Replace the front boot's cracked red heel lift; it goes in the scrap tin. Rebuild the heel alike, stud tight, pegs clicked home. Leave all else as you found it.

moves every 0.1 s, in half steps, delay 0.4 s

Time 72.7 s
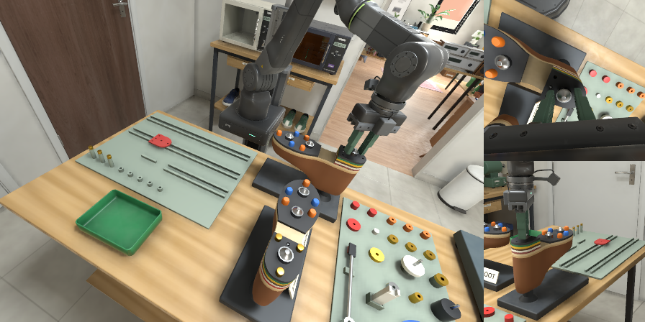C541 R589582363500600500599500488031e559492444

R499500503500610500500
R498500501498612501500
R498500501500612500500
R499498503500610500500
R499498503500610500500
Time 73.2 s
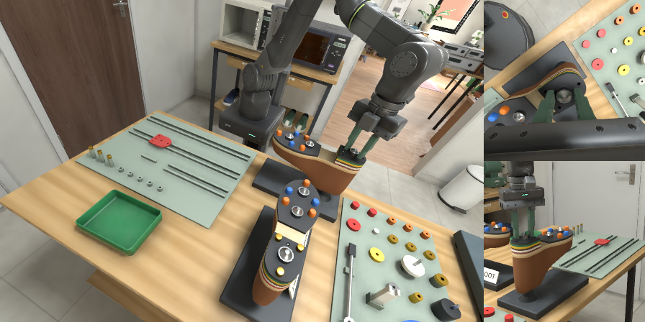C541 R589583363500600500540500408031e559492444

R499498503500610500500
R498498501500610500500
R498500501500612500500
R499500503500612500500
R499498503500610500500
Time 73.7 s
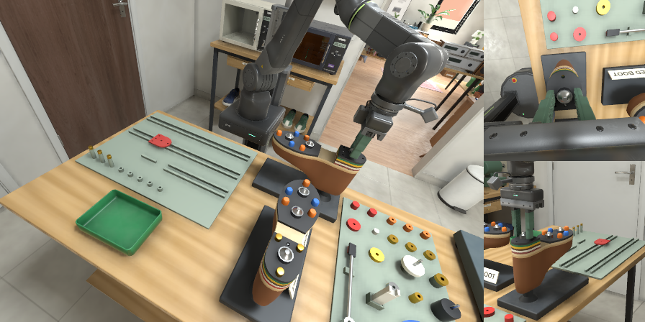C541 R589583363500600500441500420031e559492444

R499498503500610500500
R498500501498610501500
R498500501498610501500
R499498503499610498500
R499498503499612498500
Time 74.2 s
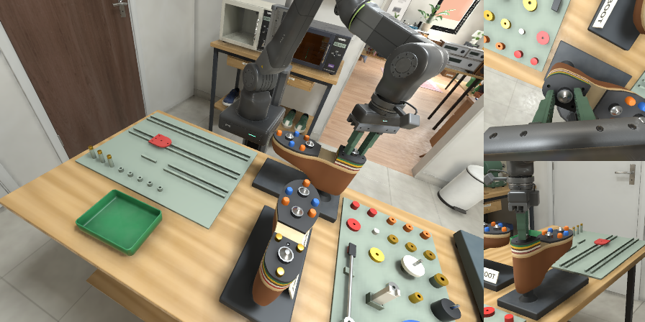C541 R589583363500600500401500511031e559492444

R499498503500612500500
R499500503500610500500
R498500501500610500500
R498498501500610500500
R499498503498610501500
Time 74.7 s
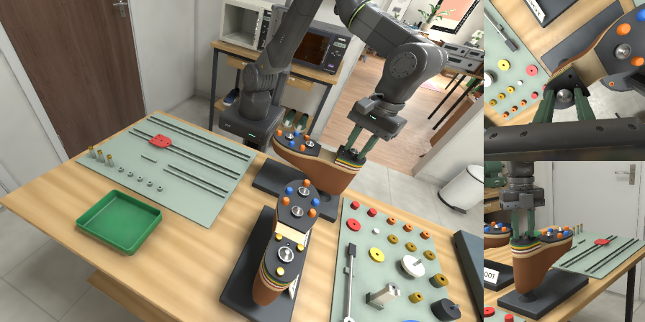C541 R589583363500600500460500592031e559492444

R499498503498610501500
R499498503500586500500
R498500501500542500500
hold
hold
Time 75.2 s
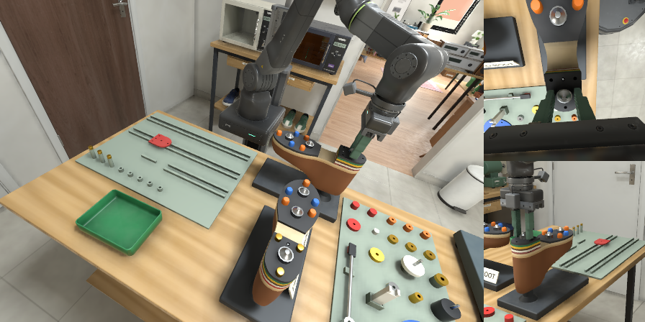C541 R589583363500600500559500581031e559492444

R499498503500500500469
hold
hold
hold
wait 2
R499498503499474498500
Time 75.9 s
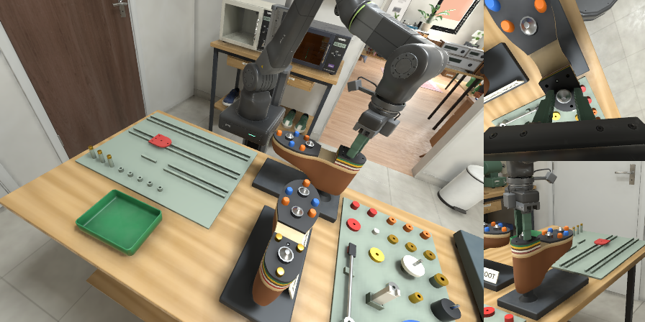C541 R589583363499600500573500568031e559492444

R499498503499430498500
R499498503500400500500
R499498503500392500500
R499498503500390500500
R499496503500388500500
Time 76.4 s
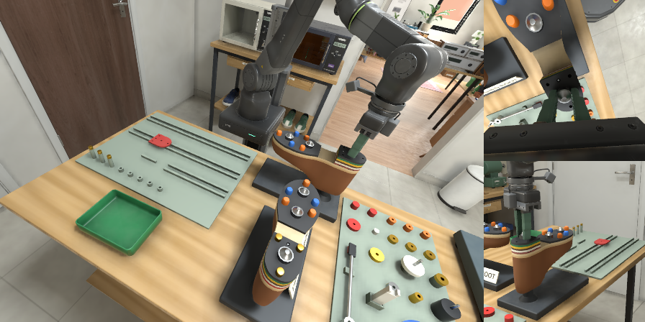C541 R589583363500600500554500584022e559492444

R498496501502388499500
R498496501500390500500
R498496501500390500500
R500496500500390500500
R500496500500390500500
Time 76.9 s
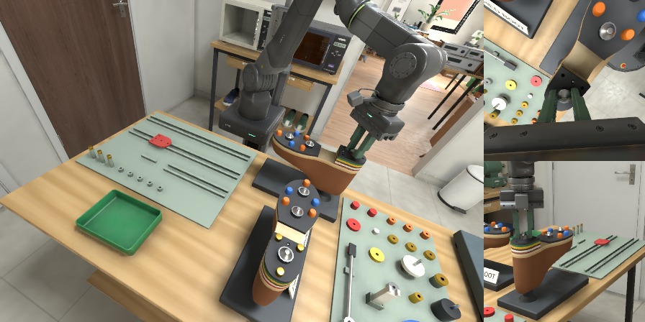C541 R589583363500600500455500589022e559492444

R500496500500388500500
R500496500500388500500
R500496500500390500500
R500494500500390500500
R500494500500388500500
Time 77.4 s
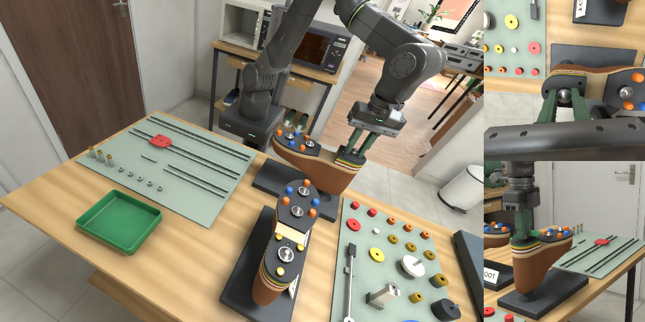C541 R589583363500600500400500506022e559492444

R500494500500388500500
R500494500500390500500
R503494501500390500500
R503494501500388500500
R503494501499388498500
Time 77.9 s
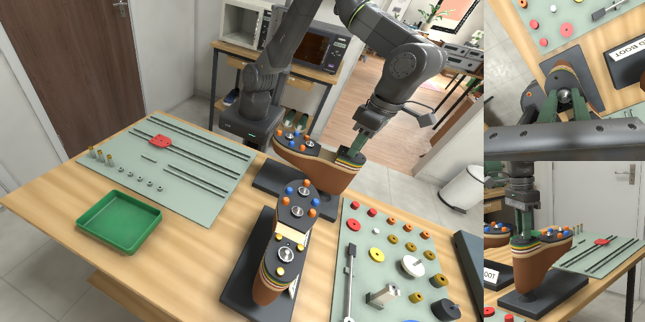C541 R589583363500600500445500417022e559492444

R501494502499390498500
R501494502500390500500
R501494502502388499500
R501492502502388499500
R501492502500390500500
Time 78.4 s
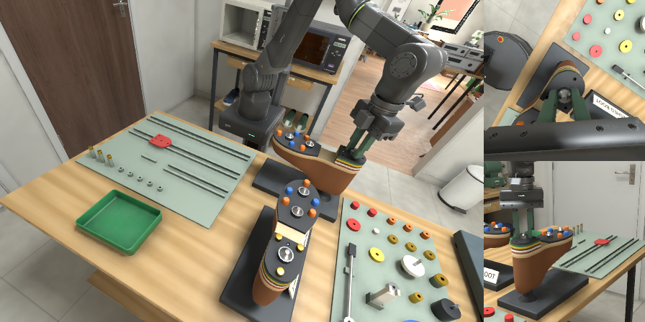C541 R589583363499600500544500410022e559492444

R499498503500390500500
R499498503500388500500
R499498503502414499500
R499498503500460500500
R498500501500490500500
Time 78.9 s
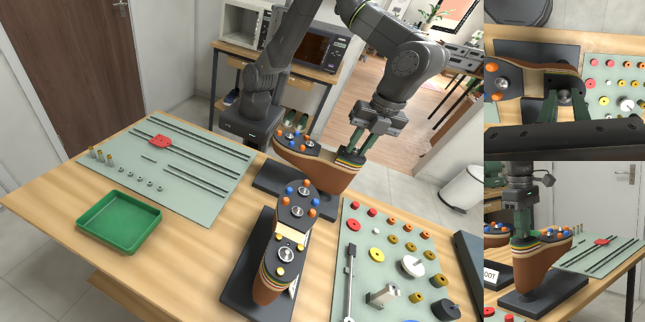C541 R589582363499600500600501494022e559492444

R499498503
hold
hold
hold
R495498503
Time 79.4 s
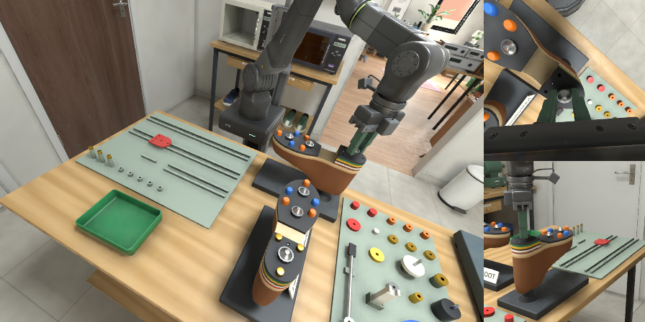C541 R589582363499600500595500532022e559492444

hold
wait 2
R499480503
R495462504
R475456514
R454464519
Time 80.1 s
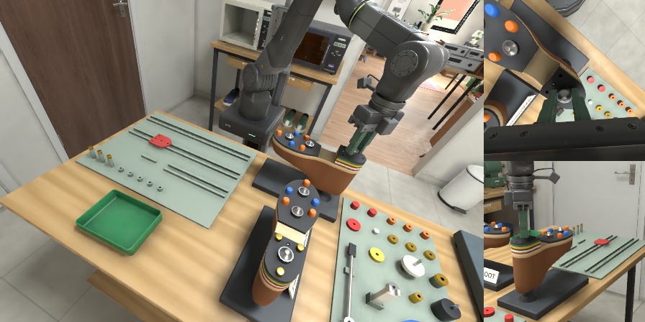C541 R589582363499600500595500532022e559492445

R443476524500508500500
R439486526500516500500
R432490529500526500500
R423494533500534500500
R410496539500536500500
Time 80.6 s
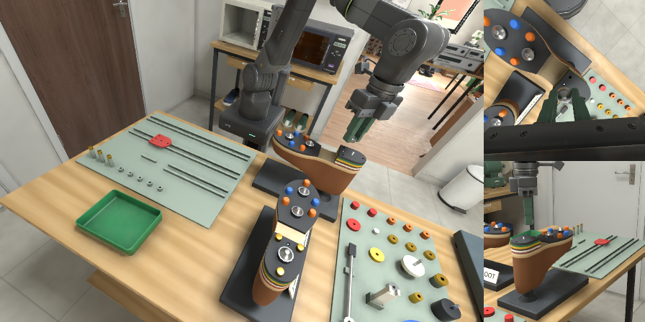C541 R581573366500600500595500530022e553488451

R400498542500534500500
R395500544500532500500
R395504544501532502500
R397514543501534502500
R400528542501536502500
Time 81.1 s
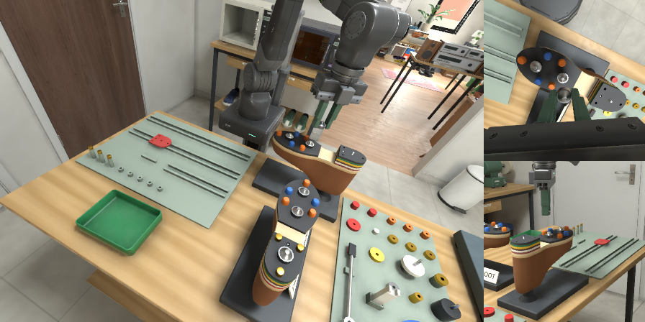C541 R558572375501600500600499501022e543483462

R408546538499536503500
R415560535499536503500
R424574531500536500500
R433584527500534500500
R445594523501532502500
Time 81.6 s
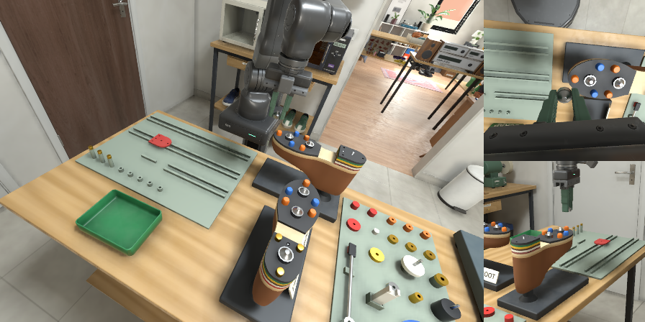C541 R531579386500600500595500468022e535481470

R452598520501532502500
R456600518498532501500
R456598518498530501500
R458596519500530500500
R460590518500528500500
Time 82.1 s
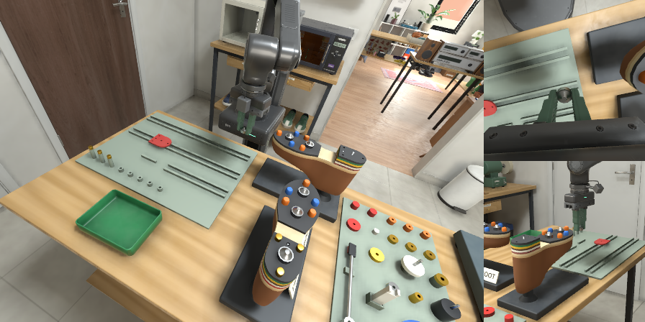C541 R514602393500600501580500440022e532483460

R469568514498522501500
R480542509499514503500
R492520506501506502500
R499506503500502500500
hold
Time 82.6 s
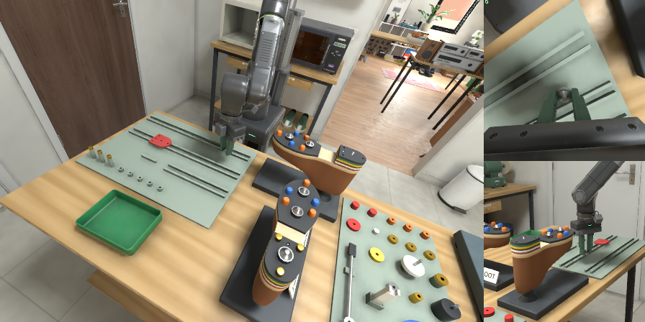C541 R503627398500600500561500421022e526490442

hold
hold
hold
R502498499
hold
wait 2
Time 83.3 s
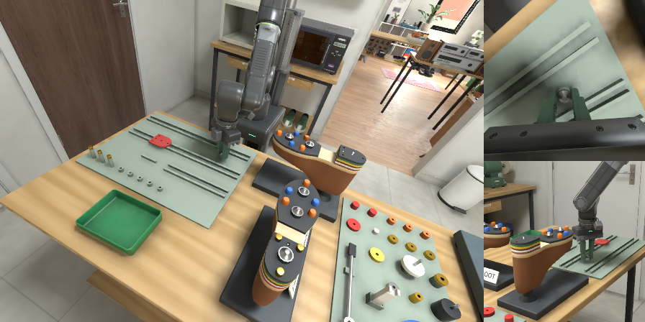C541 R502630398500600500559500419022e525491439

R501506502
R501516502
R501518502
R499516503
R499510503
hold
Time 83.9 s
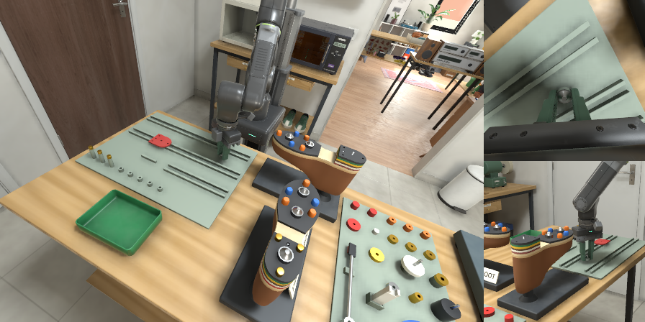C541 R502632398500600500559500419022e525492437

hold
R501500502500500500512
hold
hold
hold
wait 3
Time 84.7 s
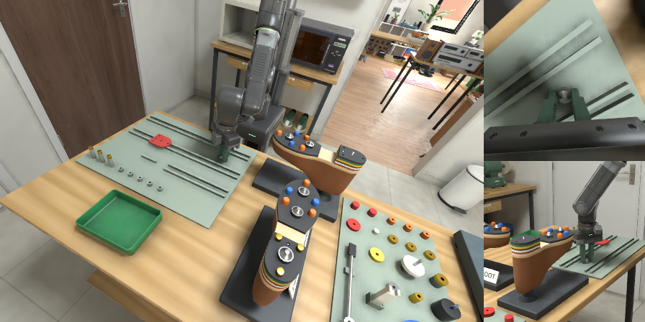C541 R502634398500600500559500419022e524493436

hold
R500490500
R500478500
R501464502
R501450502
R510430498
R519418493500502500538
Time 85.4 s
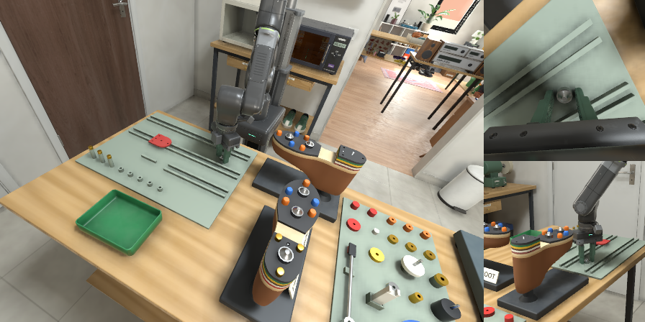C541 R502632398500600500559500419034e525492438

R525418493500510500500
R528424489500520500500
R534420487500528500500
R537412485500530500500
R543408484500530500500
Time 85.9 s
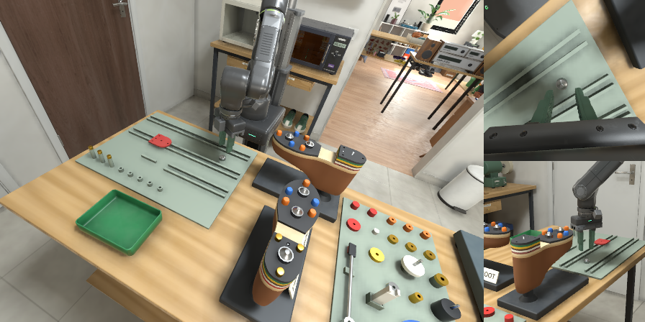C541 R505615397500600500557500418034e529485454

R549412482502528499500
R558420478502528499500
R569428473499528498500
R578440468499530498500
R586454467500532500500
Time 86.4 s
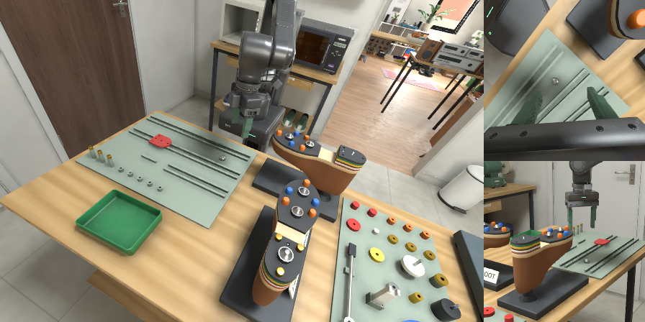C541 R515592393499600500534500406072e533481469

R592470464500532500500
R595482463499530498500
R596492460499528498500
R596498460499526498500
R597502462499526498500
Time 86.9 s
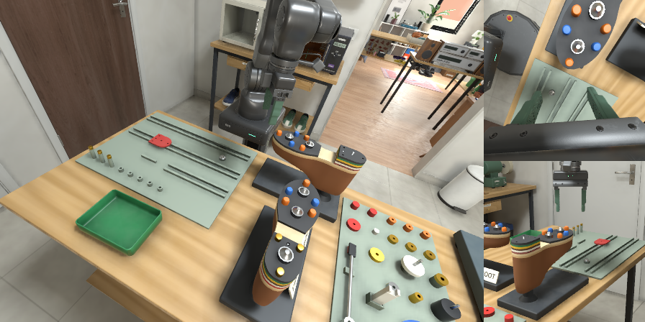C541 R536575384499600500506500400072e537481469

R595502463500528500500
R590502465500532500500
R581504469499532498500
R569508473499526498500
R562510476499518498500
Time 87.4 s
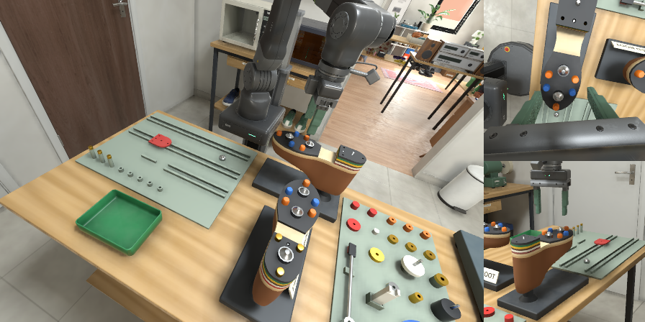C541 R563574373499600500480500402072e546485457

R554518479
R545528484
R526542490
R507548497
R498548501
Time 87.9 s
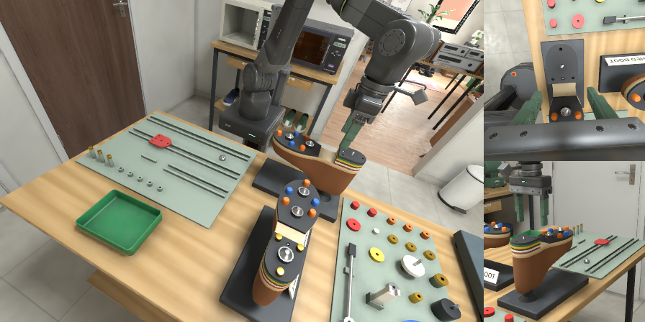C541 R583576365499600500458500409072e556490448

R497540503
R499524503
hold
hold
R497496503500500500460
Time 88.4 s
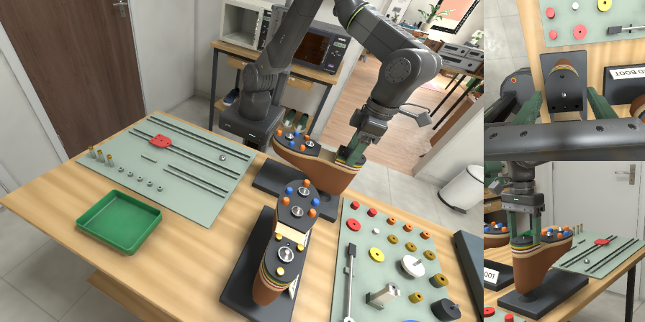C541 R588588363500600500458500409072e559493443

R497498503500500500460
R498498501500500500460
hold
hold
R499498503500500500460
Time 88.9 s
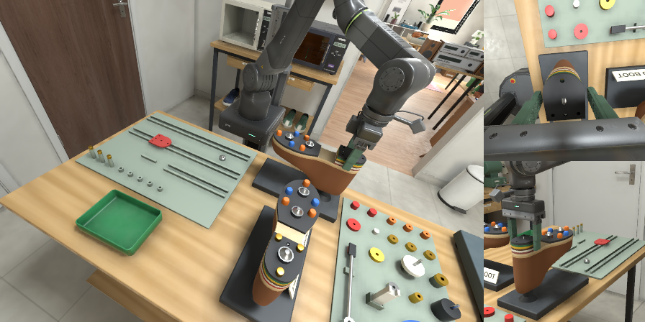C541 R588590363500600500458500409072e560493443

R499500503500502500490
R499500503500500500490
R499500503500500500490
hold
hold
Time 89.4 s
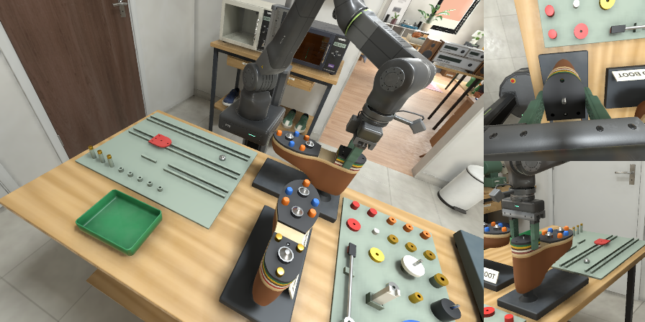C541 R588590363500600500458500409058e560493443

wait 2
R498488501
R498476501
R498462501
R499456503
R499460503
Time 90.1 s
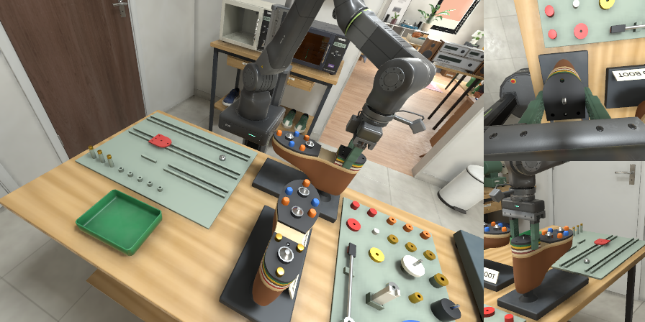C541 R588590363500600500458500409058e560493443

R499470503
R498482501
hold
hold
hold
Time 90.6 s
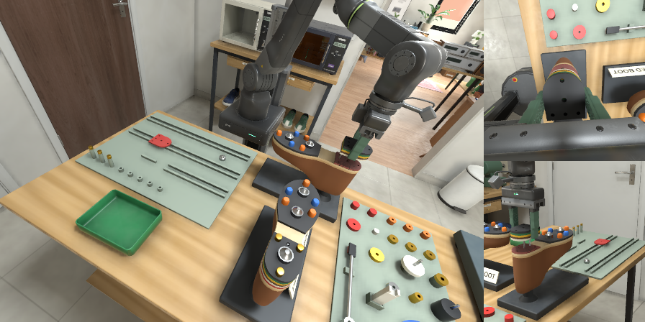C541 R588580363500600500458500409058e558491445

R499498503
hold
hold
R497498503
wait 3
R484494508
R462488513
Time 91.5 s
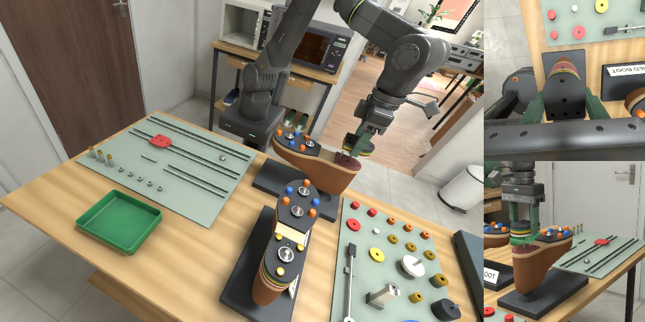C541 R588579363500600500458500409058e558491446

R433480522
R410478530
R397480534
R393486536
R393492536
R393498536
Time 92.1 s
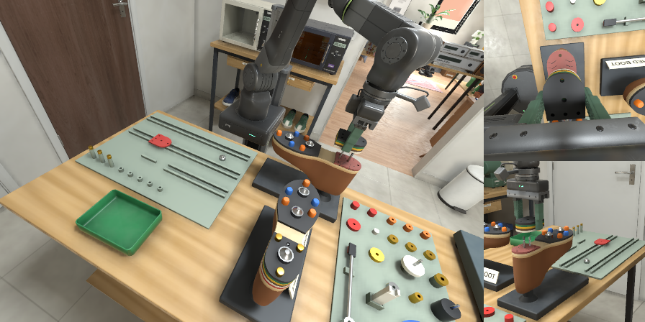C541 R577577366500600500458500409058e551487452

R392504534
R392510534500498500500
R392518534
R395524535
R397530534
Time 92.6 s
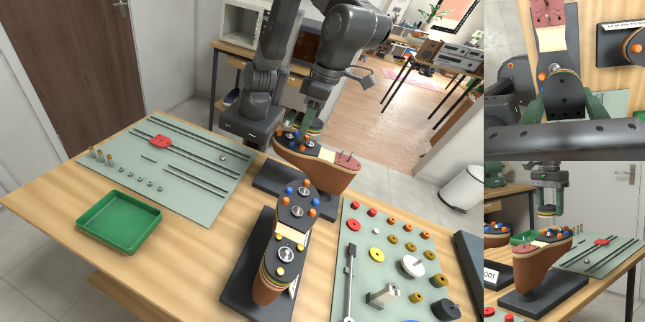C541 R548575376500600500458500409058e539483463

R399534534
R400540531
R402546530
R404552531
R406556530
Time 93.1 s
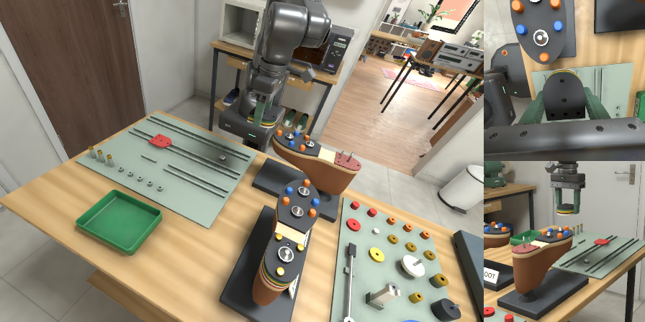C541 R520581385501600500459500409058e533481467

R408556529
R408556529
R408556529499498503500
R408558529
R408558529
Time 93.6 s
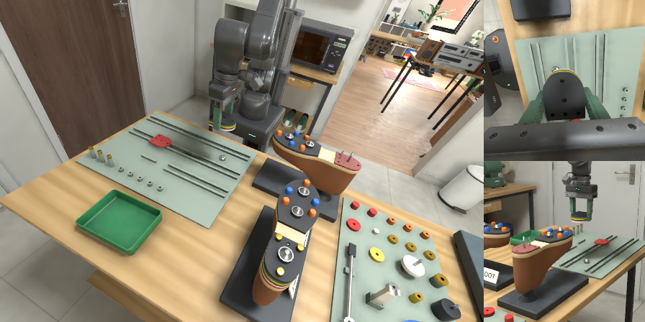C541 R493595393501600500458500409058e525483460

R407556528
R410554528
R418552527
R436540519
R459526512
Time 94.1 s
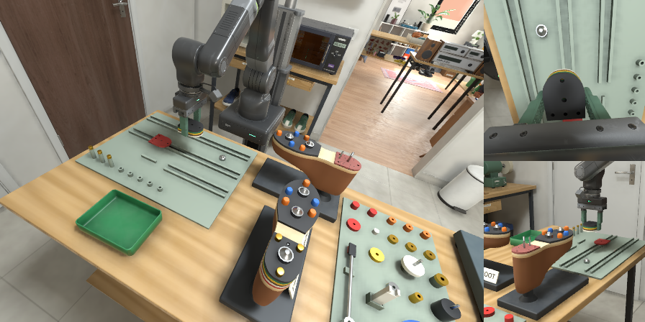C541 R468611401500600500459500409058e511489450

R481510507
hold
R500498500
hold
hold
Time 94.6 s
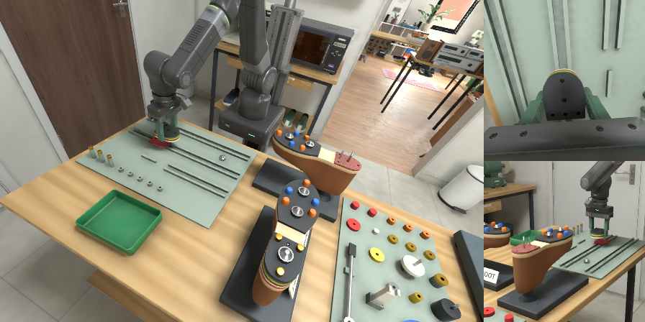C541 R451622407500600500459500409058e500494445

hold
R504498500
hold
hold
hold
